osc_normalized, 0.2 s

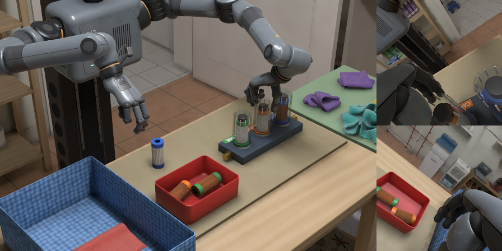R 537 -206 1077, 0 0 -100, 100 0 0, 48, tips 17 14 123, 26 79 125, 6 79 125, -13 40 67. L 593 256 981, -1 0 -100, 98 20 -1, 53, tips 15 -10 124, 26 -79 125, 6 -80 125, -13 -42 56. Base. Camera 1738 -1019 1990, -64 54 -54, 65 76 -1

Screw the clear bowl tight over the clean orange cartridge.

[0.000, 0.000, 0.000, 0.000, 0.000, 0.000, 0.00, 0.000, 0.000, 0.000, 0.000, 0.000, 0.000, 0.000, 0.000, 0.000, 0.000, 0.000, 0.000, 0.005, 0.000, 0.010, 0.000, 0.000, 0.153, -0.14, -0.002, 0.011, 0.001, 0.000, -0.007, 0.000, 0.000, -0.010, 0.002, 0.000, 0.003, 0.008, 0.000, 0.000, 0.000]
